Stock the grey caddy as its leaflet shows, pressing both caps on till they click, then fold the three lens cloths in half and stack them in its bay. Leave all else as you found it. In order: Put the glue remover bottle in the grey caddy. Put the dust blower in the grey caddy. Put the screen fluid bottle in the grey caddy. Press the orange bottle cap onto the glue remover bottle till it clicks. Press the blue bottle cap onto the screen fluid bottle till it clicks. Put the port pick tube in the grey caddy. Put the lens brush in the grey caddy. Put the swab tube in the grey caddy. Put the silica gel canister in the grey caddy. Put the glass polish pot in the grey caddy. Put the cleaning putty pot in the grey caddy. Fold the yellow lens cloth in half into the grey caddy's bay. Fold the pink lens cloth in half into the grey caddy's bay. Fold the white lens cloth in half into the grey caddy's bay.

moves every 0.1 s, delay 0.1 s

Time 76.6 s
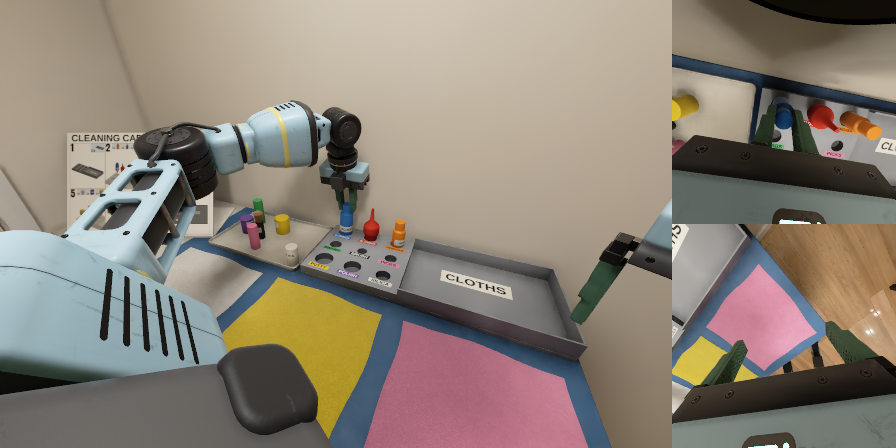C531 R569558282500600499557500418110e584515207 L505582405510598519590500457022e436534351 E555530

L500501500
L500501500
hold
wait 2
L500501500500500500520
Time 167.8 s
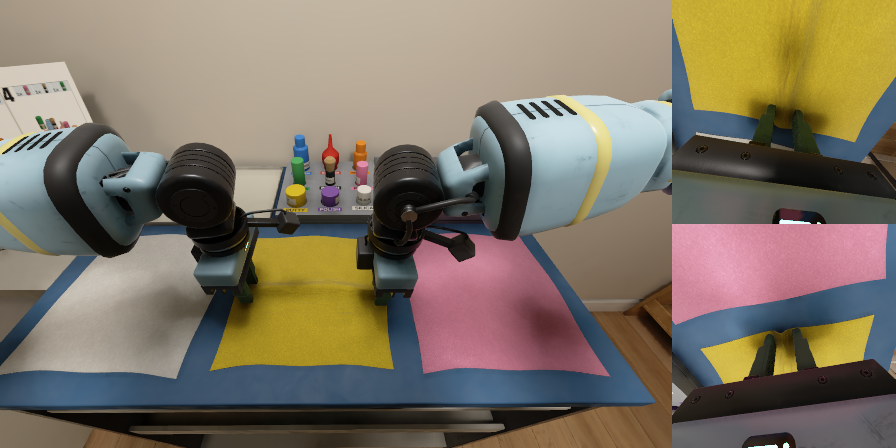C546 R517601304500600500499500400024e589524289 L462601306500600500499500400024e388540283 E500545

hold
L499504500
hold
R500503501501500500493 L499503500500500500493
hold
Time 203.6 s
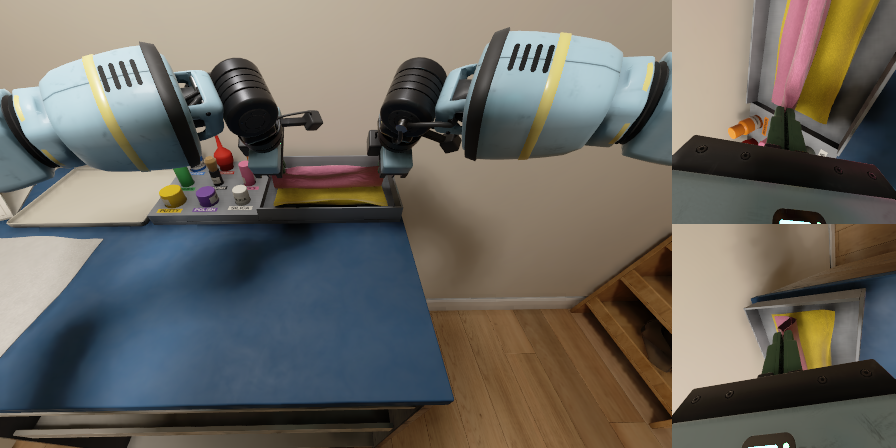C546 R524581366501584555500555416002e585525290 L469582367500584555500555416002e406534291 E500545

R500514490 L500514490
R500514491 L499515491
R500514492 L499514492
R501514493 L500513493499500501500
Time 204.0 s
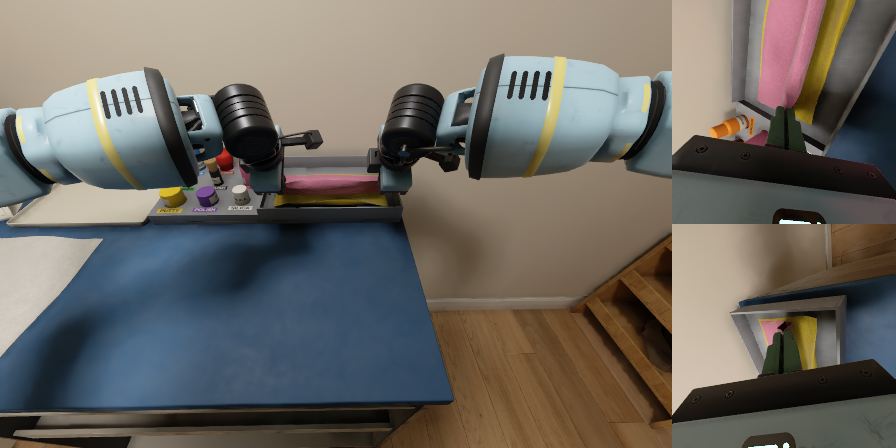C546 R524587362501584555500555416002e587527290 L469588363500584555500555416002e404536290 E500545

R501512494 L500512494
R500508496 L500508496
R500505498 L500505498
R500502499 Le501496500
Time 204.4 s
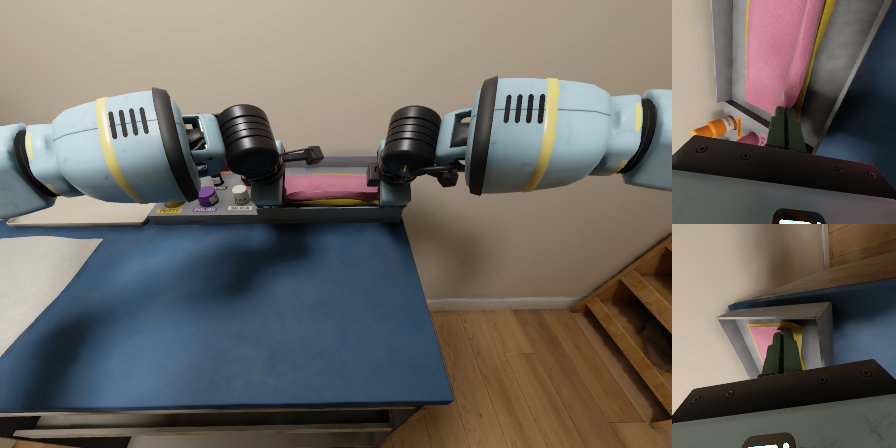C546 R524592359501584555500555416002e588529290 L469593360500584554499554416002e403538290 E500545

hold
hold
hold
hold
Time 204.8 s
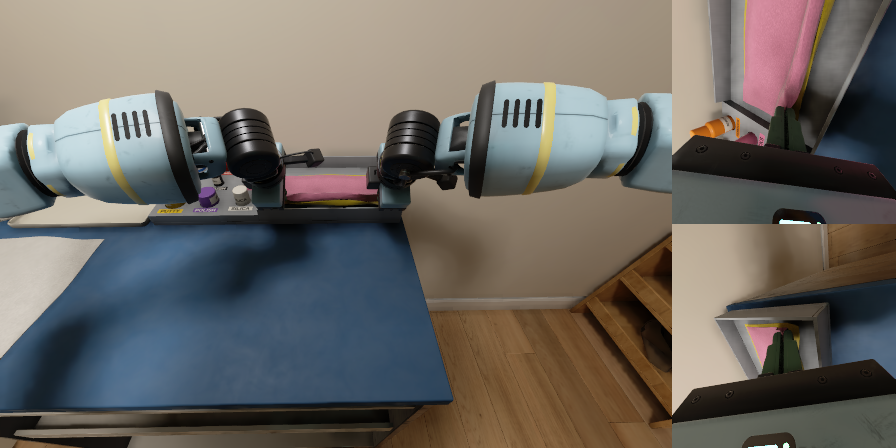C546 R524593359501584555500555416002e588529290 L469594360500584554499554416002e403538290 E500545

R500500500500500500516 L500500500500500500516
hold
hold
hold
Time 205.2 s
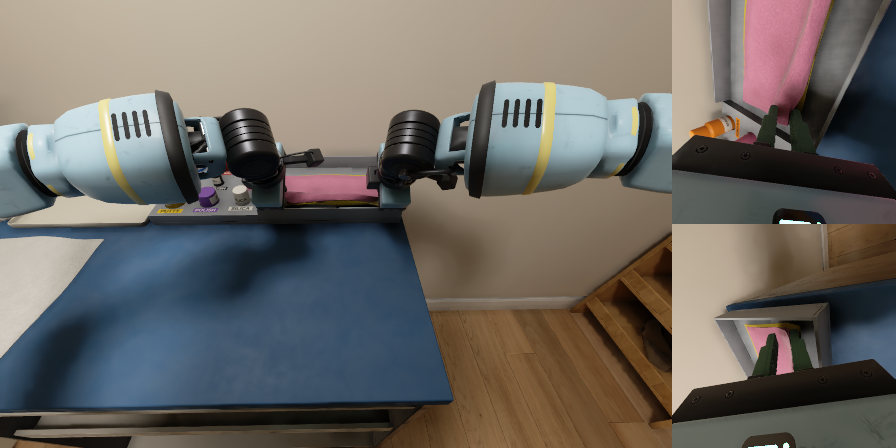C546 R524593359501584555500555416018e588529290 L469594360499584554499554416018e403538290 E500545

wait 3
R500498498 L500498497
R500497495 L500497494
R500495492 L500495491501500499500
R500494490 L500494489
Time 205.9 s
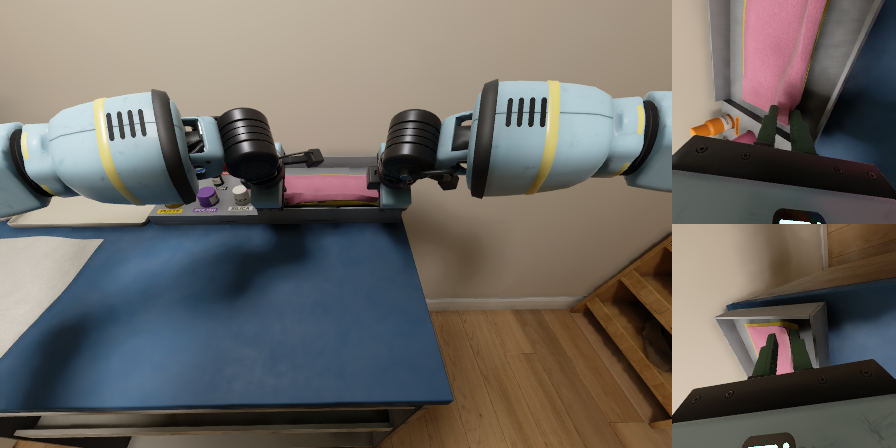C546 R524592358501584555500555416018e588529290 L469593358500584554499554416018e403537290 E500545

R500492490499499501500e505492496 L499492490
R500491492 L500491492
R500489493500500500500 L500489493
R500488493 L500488493
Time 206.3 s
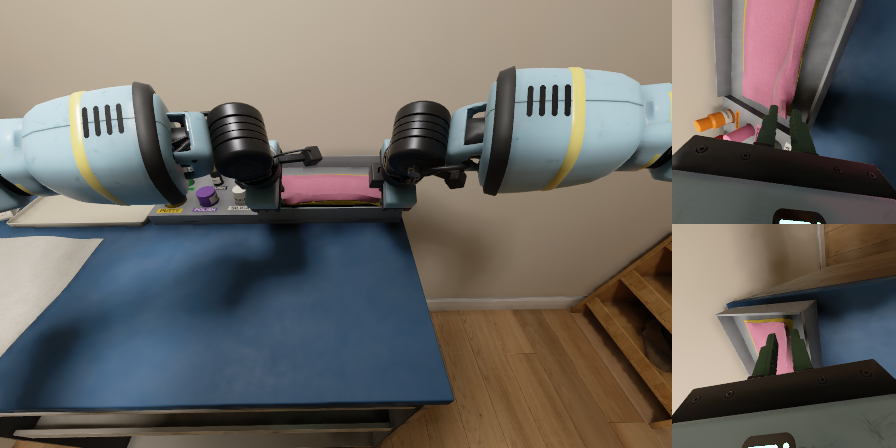C546 R524588354499584554500554416018e590525288 L469589354500583555500555417018e400536289 E500545

R500488494 L500489493
R501489494 L500489494
R500491495 L500491496
R500494497 L500494497
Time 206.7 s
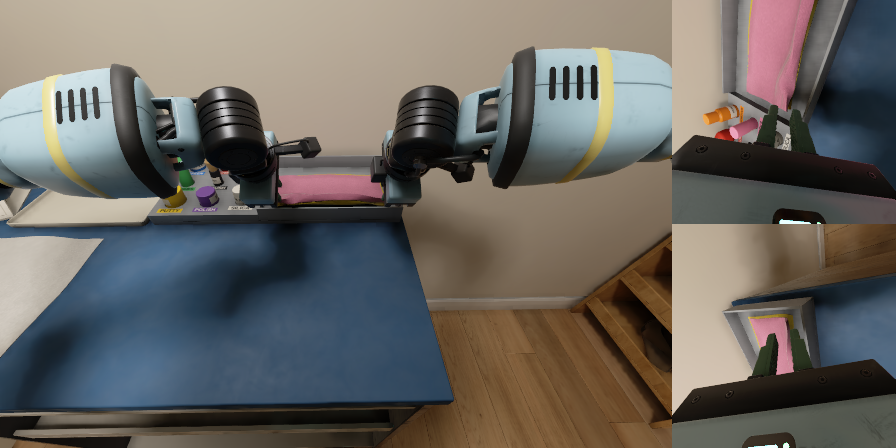C546 R524584351500584554500554416018e592523287 L469584351500584555500555416018e399533288 E500545

R500497499 L500497498
hold
hold
hold
R500497495498500500500 L500497495498500500500
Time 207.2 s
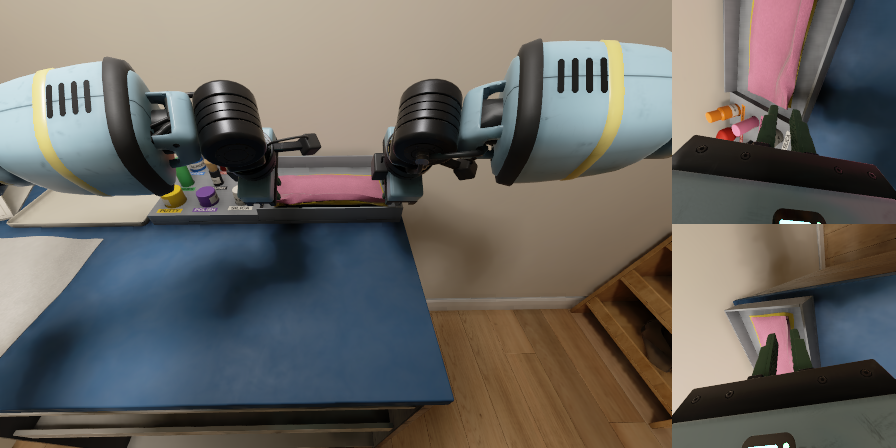C546 R524582350500584554500554416018e592522286 L469582351500584555500555416018e399532287 E500545

R500493488496500500505 L501493489496500500505
R499487478494500500500 L500487479494500500500
R498484470492500500505 L499484471491500500505e496487495
R494488464489500500500 L495488465488499500500e492488493
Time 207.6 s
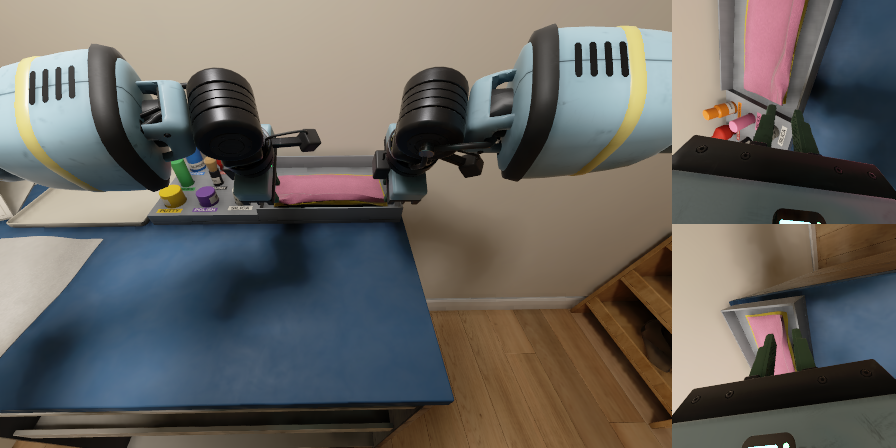C546 R524580347500586551500551414023e593520285 L469580347500586551500551414023e398531286 E500545

R490497461486500499506 L491497461486500500506e489493492
R487505460485500499500e490495502 L487504460485500500500
R485509461485501500505e490497503 L485508461485500500505
R484511460485501500500 L485510461485500500500
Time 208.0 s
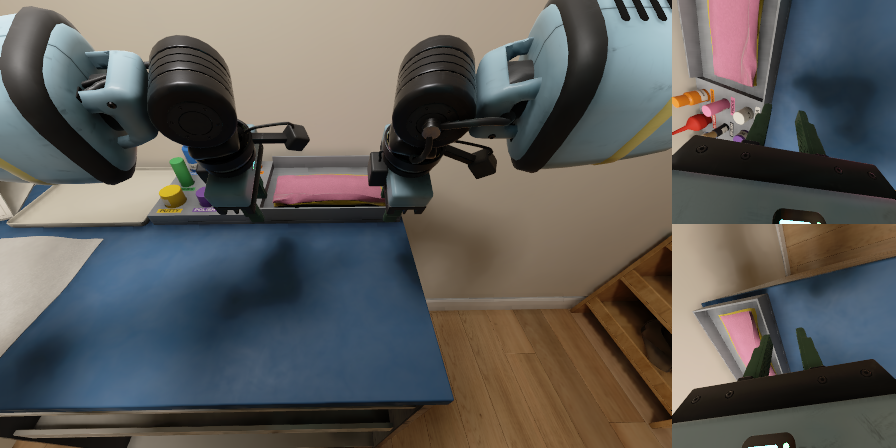C546 R520577328500595533500533405034e592516284 L466577329500595532500532405034e393527283 E500545

R484511461485500500505 L485511461485500500505
R485510462485500500500 L485510463485500500500
R487509465486500500500 L487508466486500500500
R490507474490500500500 L490506475490500501500
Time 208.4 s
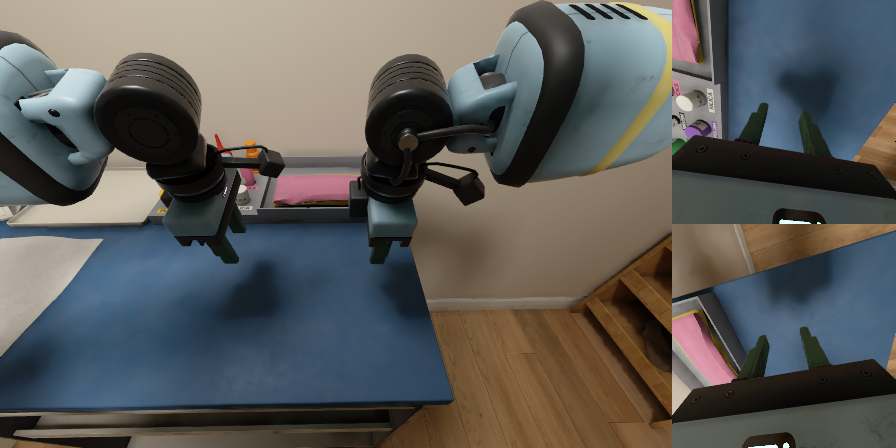C546 R513581311500599511500511401044e587518287 L459581312500599511500511401044e386530279 E500545

R494504484494500500500 L494504484494500501500
R497502493 L497502492496500500500
R499501498499500500503 L500501498498500500503
L500500501500500500500
